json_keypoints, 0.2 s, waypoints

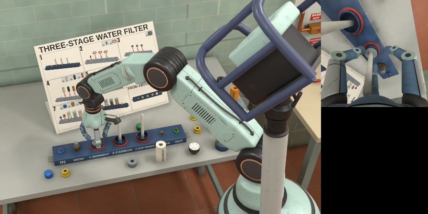R 578 -133 79, 0 0 -100, 49 87 0, 51, tips 0 -34 147, 29 17 147, -29 17 147. Base. Camera -3 930 1266, 23 -72 -65, -95 -30 1
{"arm": {"points": [578.0, -132.3, 199.4, 560.4, -163.9, 79.6, 595.0, -101.8, 79.2], "thumb": [0.0, -33.8, 146.7], "index": [28.7, 16.5, 146.7], "middle": [-29.2, 16.9, 146.8]}, "base": [0.0, 0.0, 0.000]}

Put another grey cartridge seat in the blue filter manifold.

{"arm": {"points": [551.1, -108.6, 205.7, 533.3, -140.1, 85.9, 567.9, -77.9, 85.6], "thumb": [0.0, -33.9, 146.7], "index": [28.6, 16.8, 146.6], "middle": [-29.5, 17.0, 146.7]}}
